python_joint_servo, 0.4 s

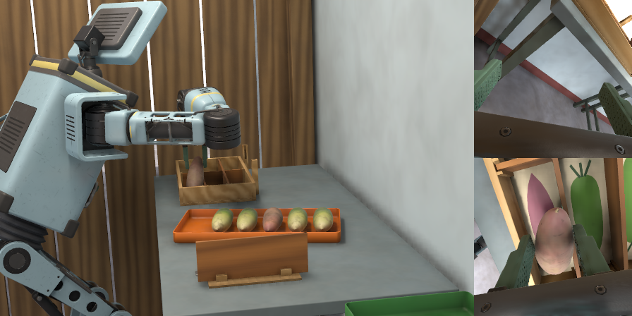R joints 118 50 -79 133 -89 90 18, 394 -161 102, 7 13 -99, 91 -42 1, 44. L joints -39 0 34 143 -68 56 -59, 200 265 -7, 77 -58 -27, -36 -74 56, 110. Torso joints 341. Base. Camera -596 -2115 585, 49 84 -21, 86 -51 -5
right.servo_j([2.061, 0.867, -1.378, 2.318, -1.558, 1.570, 0.307])
right.gripper.move(0.044)
left.servo_j([-0.686, -0.004, 0.591, 2.493, -1.192, 0.971, -1.027])
left.gripper.move(0.110)
torso.move(0.341)
base.move(0.000, 0.000, 0.000)

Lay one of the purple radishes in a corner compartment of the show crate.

right.servo_j([2.058, 1.191, -1.330, 2.373, -1.620, 1.636, 0.092])
right.gripper.move(0.058)
left.servo_j([-0.685, -0.003, 0.587, 2.497, -1.200, 0.965, -1.020])
